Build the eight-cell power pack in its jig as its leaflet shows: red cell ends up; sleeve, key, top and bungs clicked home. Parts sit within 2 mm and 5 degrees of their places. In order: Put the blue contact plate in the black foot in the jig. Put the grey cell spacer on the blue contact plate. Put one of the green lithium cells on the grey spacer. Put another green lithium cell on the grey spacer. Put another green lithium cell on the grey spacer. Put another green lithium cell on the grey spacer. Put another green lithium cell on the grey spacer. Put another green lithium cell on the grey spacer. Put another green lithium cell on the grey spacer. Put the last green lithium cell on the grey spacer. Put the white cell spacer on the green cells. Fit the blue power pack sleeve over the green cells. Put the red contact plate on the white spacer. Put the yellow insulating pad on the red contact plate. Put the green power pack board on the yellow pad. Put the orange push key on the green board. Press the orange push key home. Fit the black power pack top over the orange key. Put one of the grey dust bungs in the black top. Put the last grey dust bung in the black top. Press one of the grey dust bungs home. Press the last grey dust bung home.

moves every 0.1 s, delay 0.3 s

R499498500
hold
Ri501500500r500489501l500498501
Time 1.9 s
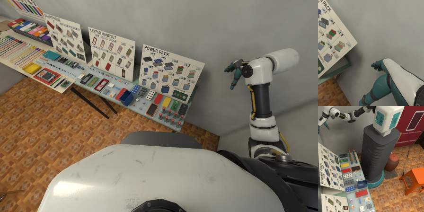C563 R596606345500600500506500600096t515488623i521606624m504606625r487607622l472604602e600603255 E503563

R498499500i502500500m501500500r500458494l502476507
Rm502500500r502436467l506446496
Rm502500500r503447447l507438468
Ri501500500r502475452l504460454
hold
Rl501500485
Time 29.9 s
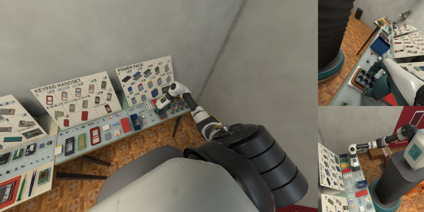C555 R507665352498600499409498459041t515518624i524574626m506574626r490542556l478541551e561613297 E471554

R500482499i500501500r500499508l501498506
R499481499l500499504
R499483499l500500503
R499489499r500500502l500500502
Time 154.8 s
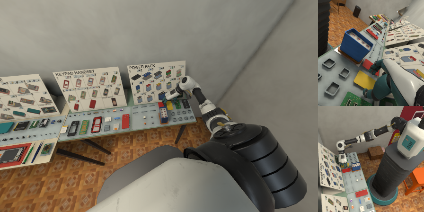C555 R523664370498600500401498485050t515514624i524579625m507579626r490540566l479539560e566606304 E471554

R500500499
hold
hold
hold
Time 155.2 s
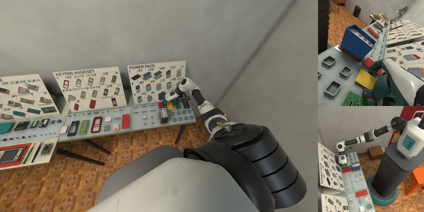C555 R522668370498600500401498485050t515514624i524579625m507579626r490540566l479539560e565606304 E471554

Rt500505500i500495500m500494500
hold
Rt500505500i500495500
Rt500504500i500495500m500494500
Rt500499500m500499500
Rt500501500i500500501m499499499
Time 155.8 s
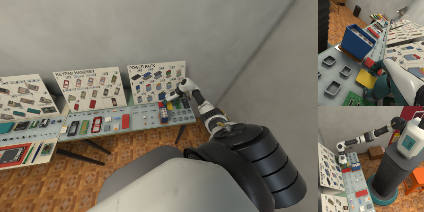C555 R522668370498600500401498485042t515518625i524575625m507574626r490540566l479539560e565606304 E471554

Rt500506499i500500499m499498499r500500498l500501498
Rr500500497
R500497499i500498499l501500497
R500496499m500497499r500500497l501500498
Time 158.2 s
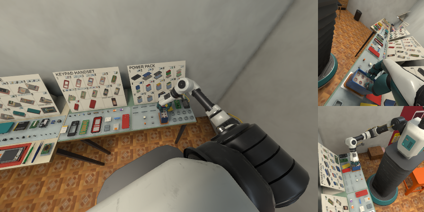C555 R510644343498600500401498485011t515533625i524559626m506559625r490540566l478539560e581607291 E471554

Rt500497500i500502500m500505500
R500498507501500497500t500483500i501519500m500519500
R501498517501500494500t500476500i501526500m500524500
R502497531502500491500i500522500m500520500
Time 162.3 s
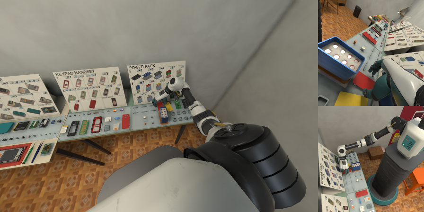C555 R504663368499600500401499484050t515514625i524580626m506580625r490540566l478539560e556610304 E471554

R500506499
R500510499499500500500
R500510499
R500508499
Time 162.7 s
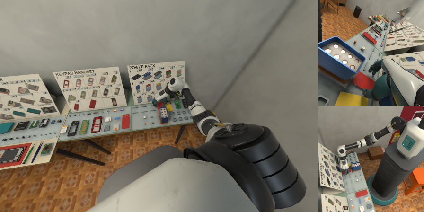C555 R504663367499600500401499484050t515514625i524579626m506580625r490540566l478539560e556610304 E471554

R500505499
hold
hold
hold
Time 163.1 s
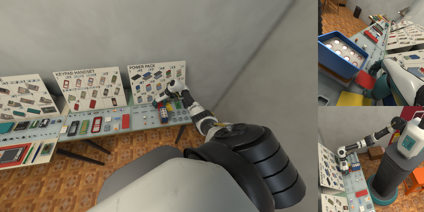C555 R504668367499600499401498483050t515514625i524579626m506580625r490540566l478539560e555610304 E471554

Rt500505500i500495500m500495500
hold
Ri500494500m500495500
Rt500504500i500494500m500495500
Rt499500500i500494500m500495500
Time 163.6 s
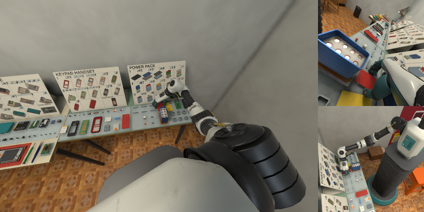C555 R504668367499600499401498484046t515516625i524577626m506577625r490540566l478539560e555610304 E471554

Rt500501500i500499500m501500500
Rt500507499i500498499m500499499r500500499l500500498
Rr500500497l501500497
Rt501509498i500497499m500497499
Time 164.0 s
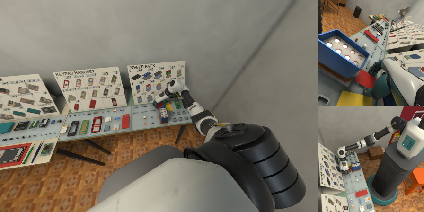C555 R504668367499600499401498484040t515517625i524572626m506573626r490540566l478539560e555610304 E471554

R499496498t501507499i499496500r500500497l501501497
R499493498r500500497
R500489499i499495499l500500498
R500489499r500501498l500501498
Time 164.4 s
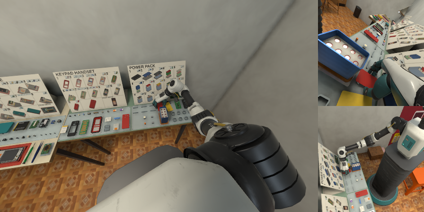C555 R504668367499600499401498484039t515519624i524573625m506574625r490540563l479539557e555610304 E471554

hold
hold
Ri500497500r499501499
hold
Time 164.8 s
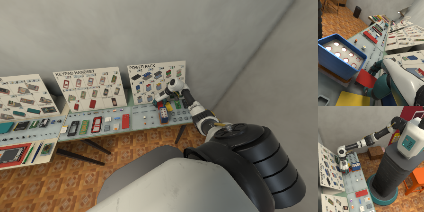C555 R504665367499600499401498484039t515519624i523572625m507573625r491540560l479540554e556610304 E471554

Rt499503499i500498500m500498500
Rt499503500m500498500
Rt499502501i500496500m500497501r500499507l500498506
Rm500496501
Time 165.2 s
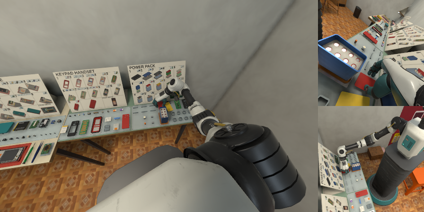C555 R504665367499600499401498484030t516525624i523569625m506571624r490541560l479541554e556610304 E471554

Rt500502501i501497501
Rt500504500i500496500m500495500
Rt500505500i500495500m500495500
Rt500505500i500494500m500495500
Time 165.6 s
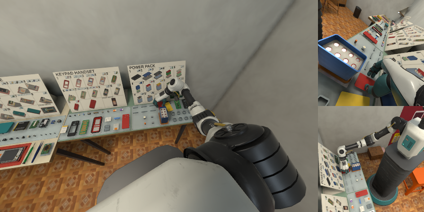C555 R504665367499600499401498484024t515527625i523566625m506567625r490540566l478539559e556610304 E471554

Rt500505500i500495500m500495500
Rt500505500i500495500m500494500
Rt500505500i500494500m500494500
Rt500505500i500495500m500494500
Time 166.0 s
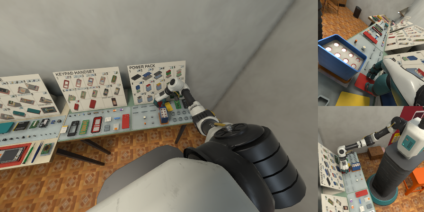C555 R504665367499600499401498484014t515532625i524560626m506562626r490540566l478539560e556610304 E471554

R500498499t500496500i500502500m500505500
R502498502t500494500i500508500
R505499505501501499500i500508500
R504500505
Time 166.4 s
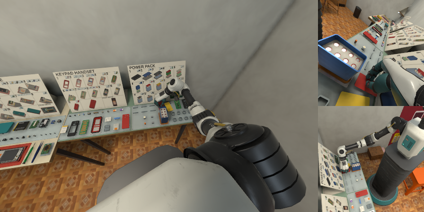C555 R504665367499600499401498484001t515538625i524554626m506555626r490540566l478539560e556610304 E471554

R502501502
R500501500
R499501499
R499501499
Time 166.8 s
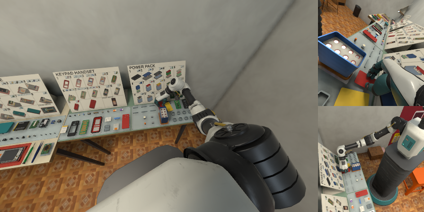C555 R505665369499600500401499484015t515532625i524562626m506562626r490540566l478539560e556609305 E471554

R499502499
Rt499500500
Ri500501500
hold
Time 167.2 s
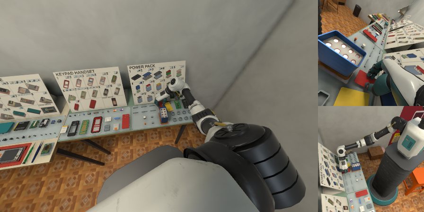C555 R505666370499600500401499484015t516531625i524562626m506562626r490540566l478539560e555609305 E471554

hold
R499501498
R499500498
R498500497t499500499
R496500496t499500499
R495500495
R494499494
R495499495m500501500
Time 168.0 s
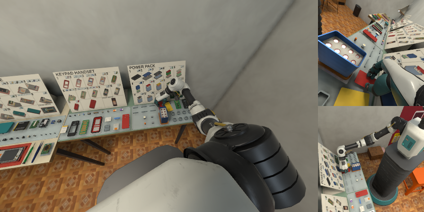C555 R505666369500600500401500484016t515531624i524562625m506562626r490540566l478539560e555609305 E471554

R496499495
R498498497
R498497498t501500501
R499494499
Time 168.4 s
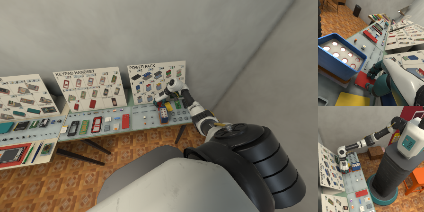C555 R503666368499600500401499484016t514531624i524562625m506562625r490540566l478539560e555610304 E471554

R499492499
hold
hold
hold
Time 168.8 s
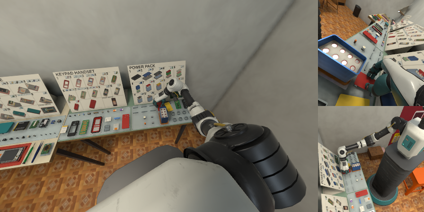C555 R503665367499600500401499484017t515531625i524563626m506563625r490540566l478539560e555610303 E471554

hold
R500498499
hold
R501498499
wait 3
Rt500495500i500505500m500505500
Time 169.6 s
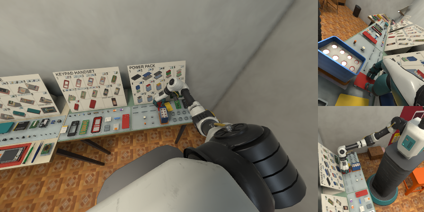C555 R503664367499600500401499484016t515531625i524563626m506563625r490540566l478539560e556610303 E471554

Rt500483500i500517500m500517500
hold
hold
hold
hold
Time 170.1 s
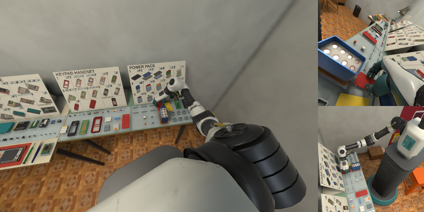C555 R503664367499600500401499484027t515526625i524568626m506568626r490540566l478539560e556610303 E471554

hold
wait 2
R500500500500496500500
R501501501500492501500
R501503501500493501500
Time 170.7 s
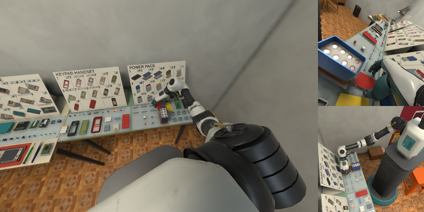C555 R503664367499600500401499484050t515514625i524580626m506579625r490540566l478539560e556610303 E471554

R500505500
R500506498
R500505498
R500503498
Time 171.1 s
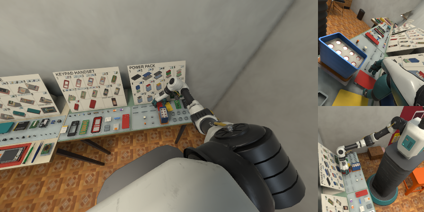C555 R504665368498600500403498477050t515514625i524580626m506579625r490540566l478539560e554609305 E471554

R499502499
hold
hold
hold
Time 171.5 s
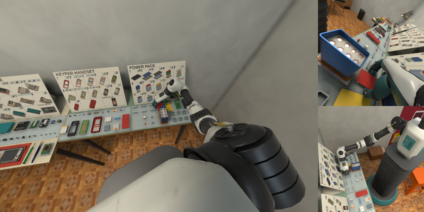C555 R504668368498600500403498477050t515514625i524580626m506579625r490540566l478539560e553609305 E471554

Rt500507500i500495500m500495500
hold
Ri500495500m500495500
Rt500505500i500494500m500495500
Rt500502499i500499499m500499499
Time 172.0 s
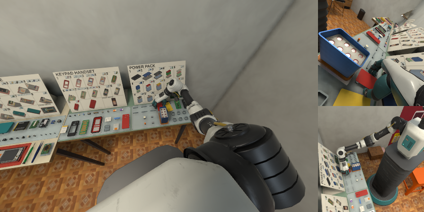C555 R503668368498600500403498477045t515517625i524577626m506577625r490540566l478539560e553609305 E471554

Rt500505499i500498499m500498499r500500498l501500498
Rm500499499r500500497l501500497
Rt500506499i500497500m500497500
Rr500500497l500500498
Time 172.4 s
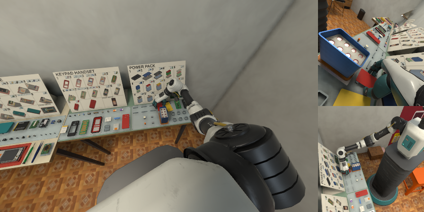C555 R503668368498600500403498477040t515519625i524574625m506574625r490540566l478539560e553609305 E471554

hold
Rr500501498l500501498
Rt500502500i500498500m500498500r500501498
Rt500500501i500499500m500499500r500501499
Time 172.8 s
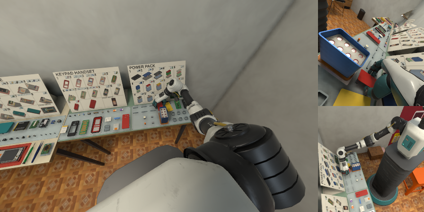C555 R503668368498600500403498477034t515523624i524573625m506573625r490540563l479539557e553609305 E471554

Rt500495501i500503500m500503500r500500502l500500502
Rt500490500i500508500m500508500r500500502l500500502
Rt500489500i500509500m500509500r500500502
Rr500500502l500500502
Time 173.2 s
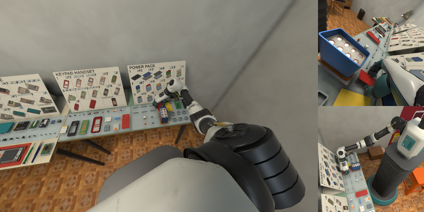C555 R503668368498600500403498477031t515525624i524571625m506571625r490541561l479540555e553609305 E471554

Rr500500502
Rr500500502
Rl501500501
Rr500499501
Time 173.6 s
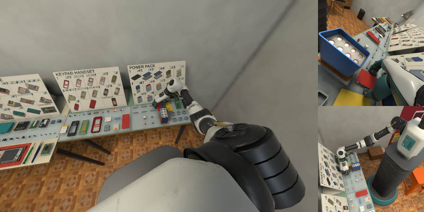C555 R503668368498600500403498477051t515514624i524580625m506580625r490541564l478540558e553609305 E471554

R499497499
R499497499500500499500l500499501
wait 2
R500498499t500505500i500495500m500495500
hold
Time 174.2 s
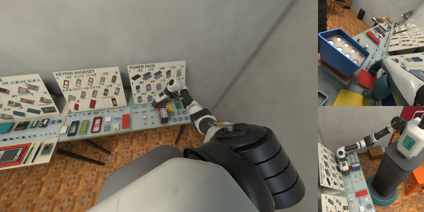C555 R503668368499600500403499477052t515513624i524580625m506580625r490540566l479539559e553609305 E471554

Rt500505500i500495500m500495500
Rt500504500i500495500m500495500
Rt500504500i500496500m500495500
Rt500499500i500496500m500495500
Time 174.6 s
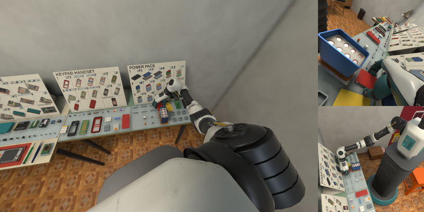C555 R503668368499600500403499477044t515517624i524576625m506576625r490540566l479539560e553609305 E471554

Rt500503500i499500500m500499500l500500499
Rt500505499r500501498l500501498
Rt500507499i500499500m500499499r500500497l501500497
R500496499r500500497l501500497
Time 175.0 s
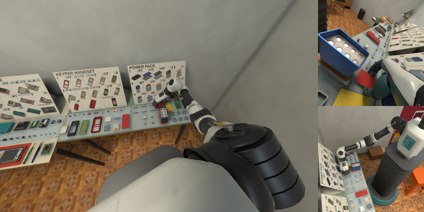C555 R503668368499600500403499477041t515517625i524573625m507572626r490540566l479539560e553609306 E471554

R499495499i500497500m500497499r500500497l501500498
R499495499l500501498
Rr500501498
hold
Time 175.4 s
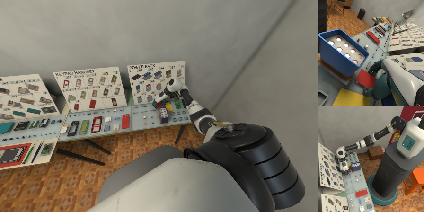C555 R504667368499600500403499477040t515519624i524574626m507574625r490540563l479539557e553609305 E471554

Rm500497500
Rt500503500i500498500
hold
hold
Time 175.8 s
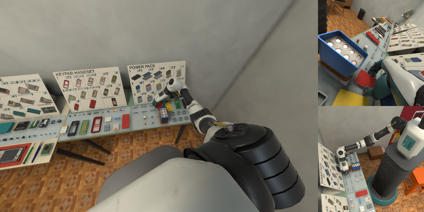C555 R503667368499600500403499477035t515522624i523572626m507572625r490541561l479540555e553609306 E471554

R500500498t500499500i500501499m500501499r500500501l500500501
R500501498t500494501i500505500m500505500r500500502l500499502
R500502499t500491501i500508500m500508500r500499505l500499504
R500502499t500490500m500508500
Rt500490500r500500502
R499498499t500496500i500502500r500500501
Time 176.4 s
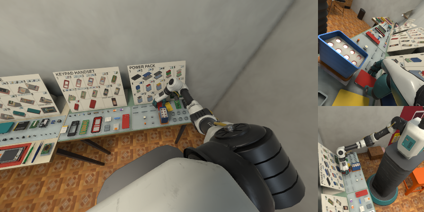C555 R503667368499600500403499477035t515523624i524573625m507573625r490541562l479540556e553609306 E471554

R499494499t500499500
R499490498t500501500
R500484498
R500480498
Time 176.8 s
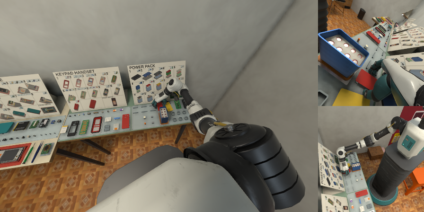C555 R503668368499600500403499477053t515512624i524580626m507581625r490540565l478539559e553609305 E471554

R500484499
hold
hold
hold
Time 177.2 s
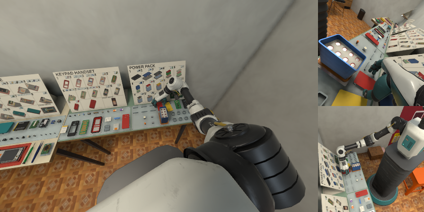C555 R503663368499600500403499477053t515513624i524580626m507581625r491540566l478539559e554609305 E471554

hold
Rt500498501i499504501m499495499
Rt500490501i497512501m498482489
Rt500481500i494520499m499469472
Rt501479498i494520497m500469458
Rt500484497i494514497m502483464
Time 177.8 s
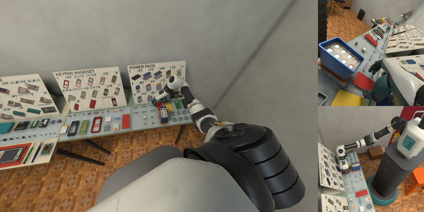C555 R503661368499600500403499477053t515512624i523581626m507580625r491540566l478539559e555609306 E471554

Rm501493477
hold
Rt500499500m500499496
hold
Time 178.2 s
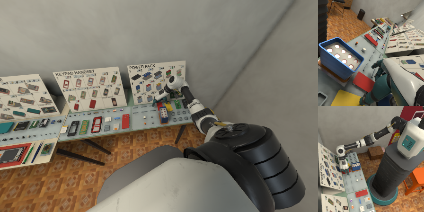C555 R503661368499600500403499477068t515491624i517604624m506545584r491540566l478539559e555609306 E471554

hold
hold
hold
hold
hold
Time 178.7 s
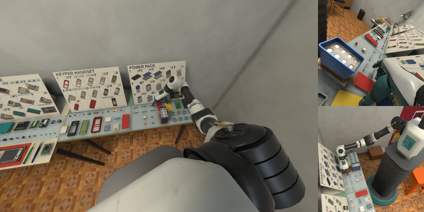C555 R503661368499600500403499477072t515488623i515606624m506544575r491540566l478539559e555609306 E471554

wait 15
Rt500512502i500488502
R500500499t500516500i500483499
Rt500515498i500484497
R500501499t500511493i500487488
R500500500t501511486i501489484
R500501500t501510485i500496492
R499501500t500505491i501497493
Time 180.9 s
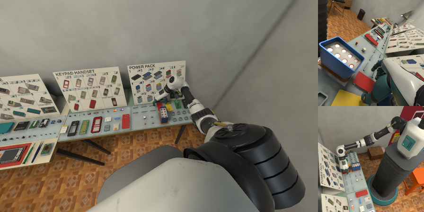C555 R504662368499600500403499477047t515504623i515588622m506544575r491540566l478539559e555609306 E471554

R499501499t499501498i500500499
R500500499t499502501i500497499m500500497r500501498l500500499
R500500499t500502499i500499500m500500499r499500500l501500500
R500501499t500503498i500498499m500500498r500500498l501500499
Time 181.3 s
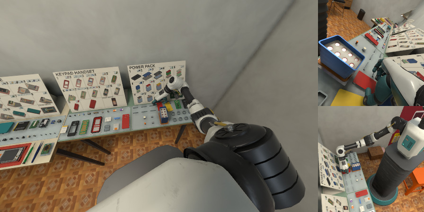C555 R503663368499600500403499477032t516515608i516579609m506544575r491540566l478539559e554609306 E471554

R500501499t501502498i500499499m500500498r500500498l500501498
R500501499t501499500i500501500m500500501r500500501l500500501
Rt501500500i500499500m500500501r500500501l500500501
R499501500m500500499r500500499l500500499
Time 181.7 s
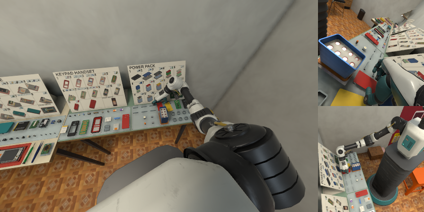C555 R504664368499600500403499477029t515517608i516577608m506544573r490540565l479539559e554609306 E471554

Rm500500497
R500500499t500502499i500499499r500500497
Rt500499499i500502499m500500503r500500502l500500502
Rr500500502l501499502
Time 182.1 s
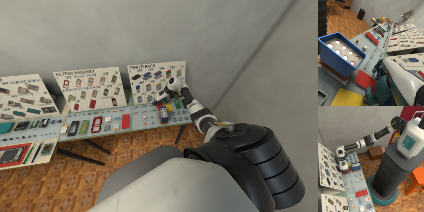C555 R504665369499600500403499477028t516517608i516576608m506544572r490540564l479539558e554609306 E471554

Rl501499502
Rr500500502l500500501
R500500499t499498502i499501502l500500501
R500503499500501499500
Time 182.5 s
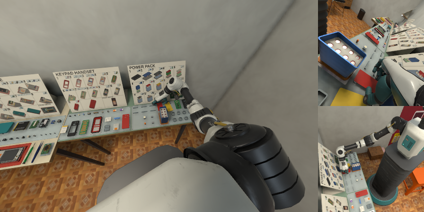C555 R504665368499600500403499477029t516516607i516578607m506544574r490540565l479539559e554609306 E471554

R499506499i500501501
R499508498t500499500
R499509498
R500509499501500500500
R500507499
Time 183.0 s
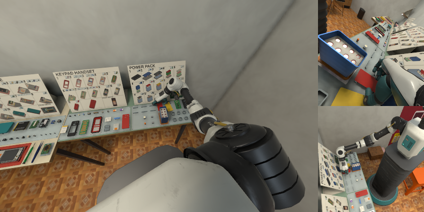C555 R504667369500600499402500478032t515515609i515579609m506544574r490540566l479539560e553609306 E471554

R500504499
R499502499
hold
hold
